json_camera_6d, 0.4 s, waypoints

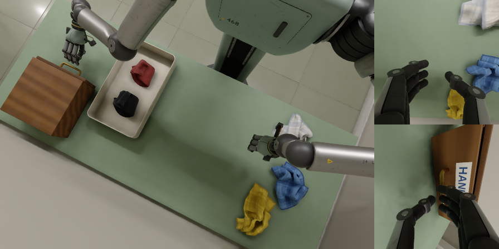R -539 -312 998, -37 80 47, -26 39 -88, 6, tips 0 -11 145, 23 10 147, 0 12 147, -23 10 147. L 306 99 865, -1 14 99, 89 46 -6, 34, tips 0 26 145, 23 -25 147, 0 -25 146, -23 -25 146. Base. Camera 1783, 0 -14 -99
{"right": {"position": [-0.539, -0.312, 0.998], "rotation": [0.893, 0.445, -0.066, -0.261, 0.395, -0.881], "gripper": 0.006, "thumb": [0.000, -0.011, 0.145], "index": [0.023, 0.010, 0.147], "middle": [0.000, 0.012, 0.147], "ring": [-0.023, 0.010, 0.147]}, "left": {"position": [0.306, 0.099, 0.865], "rotation": [0.461, -0.878, 0.129, 0.887, 0.457, -0.060], "gripper": 0.034, "thumb": [0.000, 0.026, 0.145], "index": [0.023, -0.025, 0.147], "middle": [0.000, -0.025, 0.146], "ring": [-0.023, -0.025, 0.146]}, "base": [0.000, 0.000, 0.000]}

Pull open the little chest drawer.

{"right": {"position": [-0.545, -0.301, 0.987], "rotation": [0.893, 0.445, -0.065, -0.261, 0.395, -0.881], "gripper": 0.026, "thumb": [0.000, -0.023, 0.145], "index": [0.023, 0.021, 0.146], "middle": [0.000, 0.021, 0.147], "ring": [-0.023, 0.021, 0.146]}, "left": {"position": [0.306, 0.099, 0.865], "rotation": [0.461, -0.878, 0.129, 0.887, 0.457, -0.058], "gripper": 0.034, "thumb": [0.000, 0.027, 0.145], "index": [0.023, -0.025, 0.146], "middle": [0.000, -0.025, 0.146], "ring": [-0.023, -0.025, 0.146]}, "base": [0.000, 0.000, 0.000]}
